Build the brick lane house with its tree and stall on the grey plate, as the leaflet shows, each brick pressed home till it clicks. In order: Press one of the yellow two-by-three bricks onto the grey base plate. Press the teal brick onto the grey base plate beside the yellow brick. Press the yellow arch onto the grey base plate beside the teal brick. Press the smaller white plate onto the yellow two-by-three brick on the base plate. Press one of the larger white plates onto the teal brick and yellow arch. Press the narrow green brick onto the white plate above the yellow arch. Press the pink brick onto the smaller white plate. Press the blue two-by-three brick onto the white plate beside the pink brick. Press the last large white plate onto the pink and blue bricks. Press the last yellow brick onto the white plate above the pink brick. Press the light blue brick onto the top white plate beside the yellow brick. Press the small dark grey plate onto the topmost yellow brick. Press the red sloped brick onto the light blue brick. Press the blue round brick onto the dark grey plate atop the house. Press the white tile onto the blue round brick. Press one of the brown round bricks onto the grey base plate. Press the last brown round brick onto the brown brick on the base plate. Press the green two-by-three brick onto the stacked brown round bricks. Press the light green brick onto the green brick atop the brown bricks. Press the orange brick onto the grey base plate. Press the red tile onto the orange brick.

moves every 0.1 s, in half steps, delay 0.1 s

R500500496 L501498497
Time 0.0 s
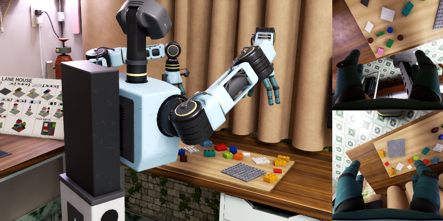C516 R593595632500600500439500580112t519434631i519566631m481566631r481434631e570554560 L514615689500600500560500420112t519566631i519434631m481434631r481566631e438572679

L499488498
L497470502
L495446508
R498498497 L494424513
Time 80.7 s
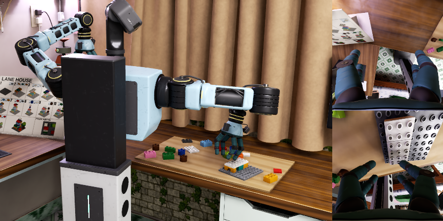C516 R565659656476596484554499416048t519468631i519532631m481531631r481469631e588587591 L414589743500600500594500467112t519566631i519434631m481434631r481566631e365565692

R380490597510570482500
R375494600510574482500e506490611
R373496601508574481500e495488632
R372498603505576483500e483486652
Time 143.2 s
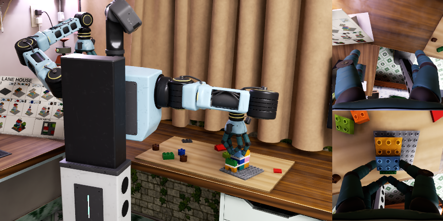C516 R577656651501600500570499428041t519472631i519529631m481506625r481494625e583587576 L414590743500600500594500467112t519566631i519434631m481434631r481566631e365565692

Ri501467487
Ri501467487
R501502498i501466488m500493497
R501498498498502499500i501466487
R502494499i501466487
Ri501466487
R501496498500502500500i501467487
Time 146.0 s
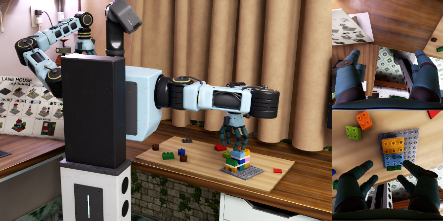C516 R572649662496600497547499412057t519464631i519537631m481533630r481467631e586587586 L414589743500600500594500467112t519566631i519434631m481434631r481566631e365565692

R434492633496594513500
R431496636498598514500
R429502635502600515500e498490631 Le500500500
R429504637504600516500
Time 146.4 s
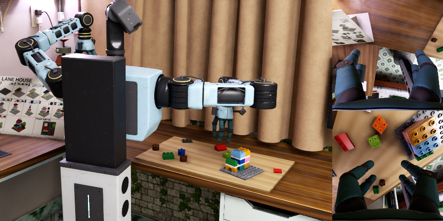C516 R561648683488599499497498400056t519464631i519536631m481535631r481465631e589586608 L414589743500600500594500467112t519566631i519434631m481434631r481566631e365565692

R429506637505600516500
R431508636508600515500
R429512635510600514500
R429514635513600512500
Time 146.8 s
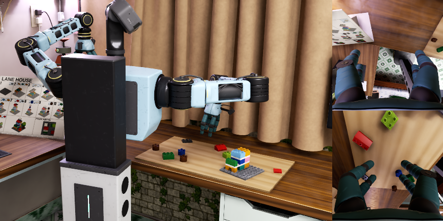C516 R552649702483598508452498412056t519464631i519536631m481535631r481465631e585585626 L414590743500600500594500467112t519566631i519434631m481434631r481566631e365565692

R429518635515598511500
R430522633516598509500e449506597
R434526628516594509500
R438530619517588507500
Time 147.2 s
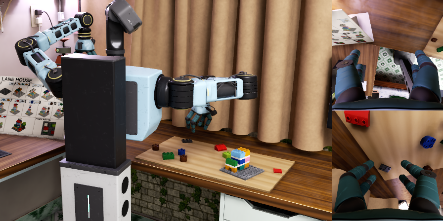C516 R540653726487596524411499454056t519464631i519536631m481535631r481465631e578587641 L414590743500600500594500467112t519566631i519434631m481434631r481566631e365565692

R446536601515574505500
R456542581514560502500
R472548552510540501500
R485546529
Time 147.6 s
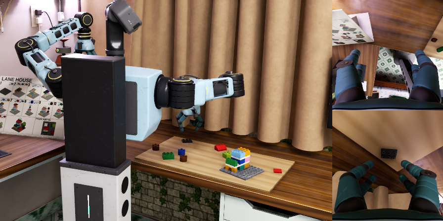C516 R534659738493595531402499482056t519464631i519536631m481535631r481465631e568589653 L414590743500600500594500467112t519566631i519434631m481434631r481566631e365565692

R496534511504510499500
R501520502
hold
hold
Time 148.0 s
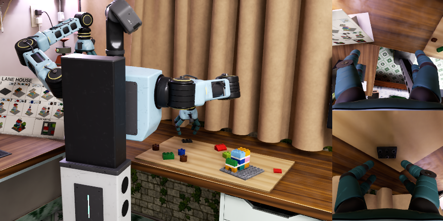C516 R533663740495594533401500486056t519464631i519536631m481535631r481465631e567591654 L414590743500600500594500467112t519566631i519434631m481434631r481566631e365565692

R501500496
hold
R501502496t500504500i500496500m500497500r500504500
R501512496t500506500i500490499m500490499r500510499
R501524496t500504500i500496500m500497500r500503500
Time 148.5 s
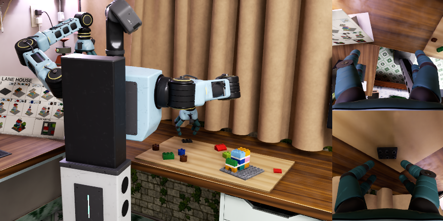C516 R533664740495594533401500486049t519467631i519532631m481532631r481468631e567592654 L414590743500600500594500467112t519566631i519434631m481434631r481566631e365565692

R501530496t500508499i500488498m500488498r500512498
R501530498t500500501i500502500m500502500r500498500
R501524498t500498500
R499518498
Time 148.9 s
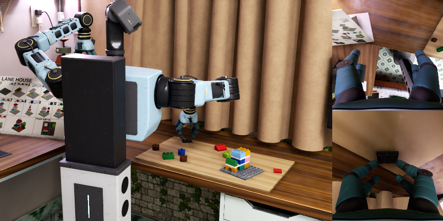C516 R533669740495594533401500486044t519469631i519530631m481529630r481471631e566594654 L414590743500600500594500467112t519566631i519434631m481434631r481566631e365565692

Rm500503501
hold
hold
hold
hold
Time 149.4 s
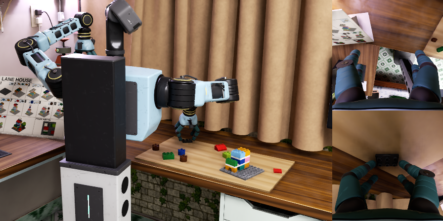C516 R533670740495594533401500486047t519468631i519531631m481532631r481469631e566595655 L414590743500600500594500467112t519566631i519434631m481434631r481566631e365565692

hold
R503498497
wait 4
Rt500512500i500488500m500488499r500511500
Rm500488499r500512500
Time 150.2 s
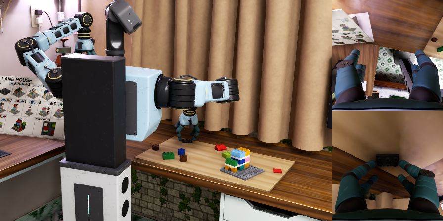C516 R533670740495594533401500486036t519474631i519527631m481527631r481473631e566595654 L414590743500600500594500467112t519566631i519434631m481434631r481566631e365565692

Rt500511500i500488500m500488500r500512500
Rt500503499i500495499m500495499r500505499
Rt500503498i500493497m500495498r500505498
Rt500507498i500490497m500493498r500507498
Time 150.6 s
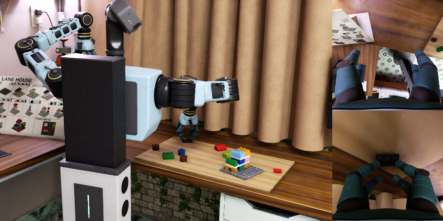C516 R533670740495594533401500486029t519478631i519522631m481519630r481482630e566595654 L414590743500600500594500467112t519566631i519434631m481434631r481566631e365565692

R501498498
R501494498t500508499i500488498m500494499r500505499
R501492498t500509498i500487496m500495498r500504498
R501488498i500485495m500495498r500504498
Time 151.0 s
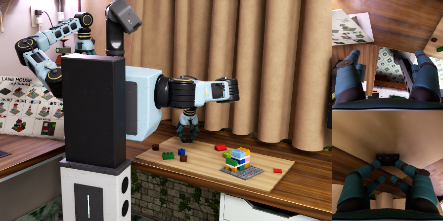C516 R533669740495594533401500486028t519478631i519523631m481512628r481488628e566594654 L414590743500600500594500467112t519566631i519434631m481434631r481566631e365565692

R501484496t500510497i500484495m500496498r500505498
R499482496t500511496i500482494m500496498r500505498
R499486496
R501490498t500512496i500480493m500496499r500503499
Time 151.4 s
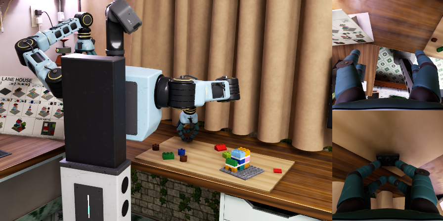C516 R533667740495594533401500486028t519478631i519523631m481508626r481493626e567593654 L414590743500600500594500467112t519566631i519434631m481434631r481566631e365565692

hold
hold
hold
hold
R502488494502498501500
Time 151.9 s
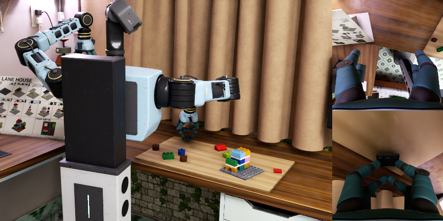C516 R533667740495594533401500486028t519478631i519523631m481506627r481493627e567593654 L414590743500600500594500467112t519566631i519434631m481434631r481566631e365565692

R502478492502496501500
R509464484500490500500
R516456474500482500500
R525452460500470500500
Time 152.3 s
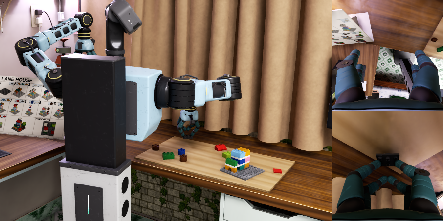C516 R534662738494594534402500482028t519478631i519523631m481506627r481493627e569591652 L414590743500600500594500467112t519566631i519434631m481434631r481566631e365565692

R533454447500462500500t500515495i500477491m500495497r500506497
R537458440500456500500t500517494i500473489m500491495r500509495
R541462435500452500500t500520493i500470487m500488494r500512494
R541468433499450502500t500522491i500467484m500486492r500515492
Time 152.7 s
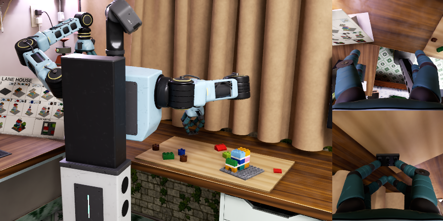C516 R540656730487594532408501461028t519478631i519523631m481505626r481494626e577589643 L414590743500600500594500467112t519566631i519434631m481434631r481566631e365565692

R541470433498450501500t500524490i500464482m500483490r500517490e538486438
R541474433498448501500t500525489i500462480m500483489r500518489
R541476433498448499500m500482489
R541480433500448500500
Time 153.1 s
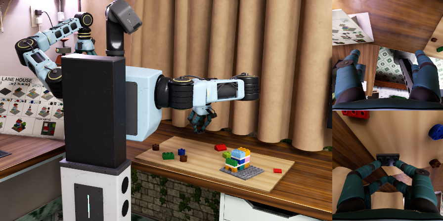C516 R547651718478594526424500435028t519479631i519523631m481505626r481495626e582587633 L414590743500600500594500467112t519566631i519434631m481434631r481566631e365565692

R542480431500448500500
R542482431499448502500
R542484431498448501500
R541486433498448501500
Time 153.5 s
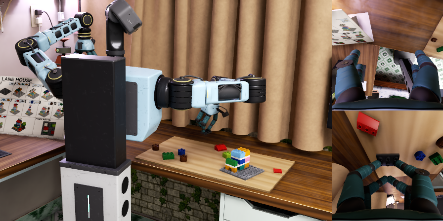C516 R553648708471594519445500417028t519479631i519523631m481505626r481495626e586587624 L414590743500600500594500467112t519566631i519434631m481434631r481566631e365565692

R541488433498448499500
R542488431500448500500
R542488431500448500500
R540488431500448500500
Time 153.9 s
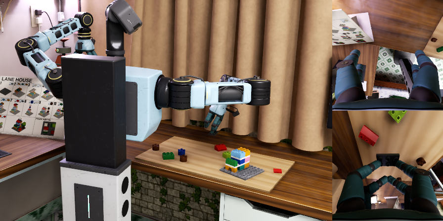C516 R559647699468594512466501406028t519479631i519523631m481505626r481495626e588587616 L414590743500600500594500467112t519566631i519434631m481434631r481566631e365565692

R539490433498448499500
R539492433498448499500
R541492433498448501500
R541492433498448501500
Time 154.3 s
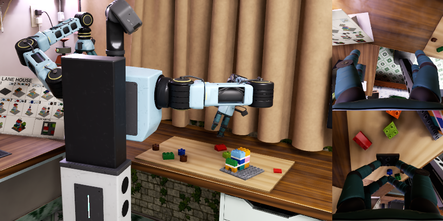C516 R565645688466594503493500400028t519479631i519523631m481505626r481495626e589587610 L414590743500600500594500467112t519566631i519434631m481434631r481566631e365565692

R541492433498448499500
R539494433500448500500
R539494433500450500500
R539496433500450500500
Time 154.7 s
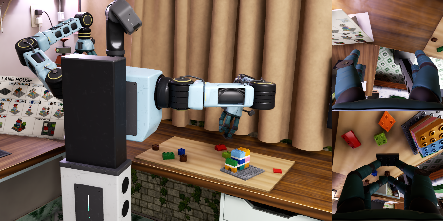C516 R572644678466594493521501402028t519479631i519523631m481505626r481495626e589587605 L414590743500600500594500467112t519566631i519434631m481434631r481566631e365565692

R539496433498450499500
R539498433498448499500
R539498434498450499500
R535500440498452499500
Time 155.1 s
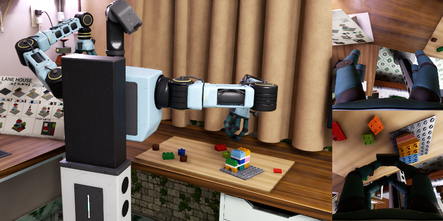C516 R579644666470594483550500413028t519479631i519523631m481505626r481495626e589587600 L414590743500600500594500467112t519566631i519434631m481434631r481566631e365565692

R532502443498458499500
R527506452500462500500
R523510459500470500500t500523491i500465483m500486492r500515492
R515516471500478500500t500517494i500474489m500494497r500507497
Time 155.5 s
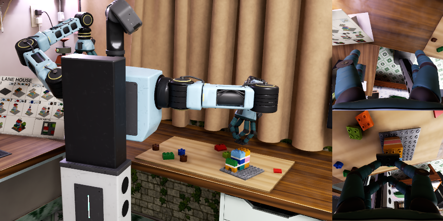C516 R583645659474594478566501425028t519479631i519523631m481505626r481494626e588587595 L414589743500600500594500467112t519566631i519434631m481434631r481566631e365565692

R510520482t500512496i500480493m500499500r500501500
R503518490
Rm500499499
R499504498
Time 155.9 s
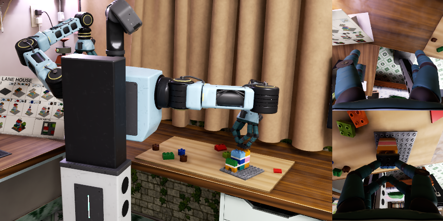C516 R584648657475594477568500427028t519478631i519523631m481507627r481493627e588587594 L414590743500600500594500467112t519566631i519434631m481434631r481566631e365565692

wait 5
R498500501
hold
hold
hold
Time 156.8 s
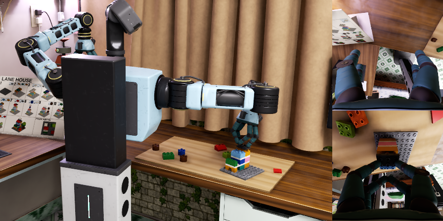C516 R584648658475594477568500427028t519478631i519523631m481507626r481493627e588588595 L414590743500600500594500467112t519566631i519434631m481434631r481566631e365565692

R499498498
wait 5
R498502499
R498506499500498500500
R499510498
R499512498
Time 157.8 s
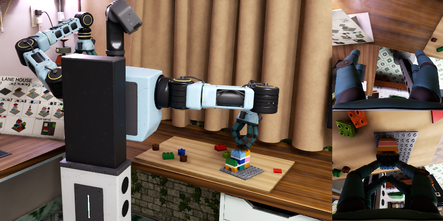C516 R584649658475594476569500428028t519478631i519523631m481507626r481493627e588588595 L414590743500600500594500467112t519566631i519434631m481434631r481566631e365565692

R499510498
R499508498
R499506498
Rt500515495i500477491m500494497r500506497
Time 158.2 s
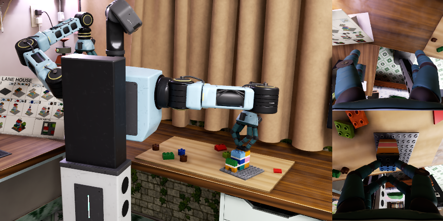C516 R584650658475594477569500428028t519479631i519523631m481507626r481493627e588588595 L414590743500600500594500467112t519566631i519434631m481434631r481566631e365565692

Rt500517494i500473489m500491496r500509495
Rt500520493i500470487m500488494r500512494
Rt500522491i500466484m500485492r500514492
Rt500524490i500463482m500483490r500517490
Rt500525489i500462480m500482489r500518489
R499510498
R499514498
R497522495
R497526495
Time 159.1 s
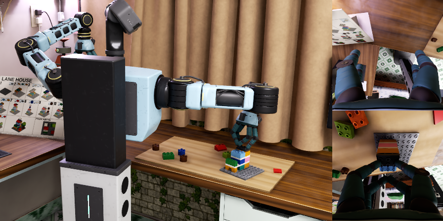C516 R584651658475594477569500428028t519479630i519523631m481505626r481495626e588588595 L414590743500600500594500467112t519566631i519434631m481434631r481566631e365565692

R497524495
hold
hold
R499520496497500503500
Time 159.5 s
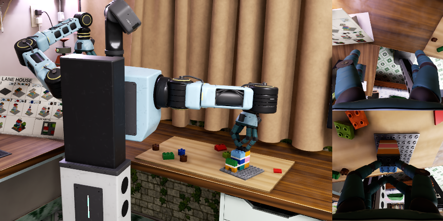C516 R583651658476595477569500428028t519480630i519524631m481505626r481495626e588588595 L413590743500600500594500467112t519566631i519434631m481434631r481566631e365565692

hold
R500520494
Rt500523490r500517489
R502510494t500515495i500471488m500493496r500507496
R501500496t500498500i500493497m500513503r500487503
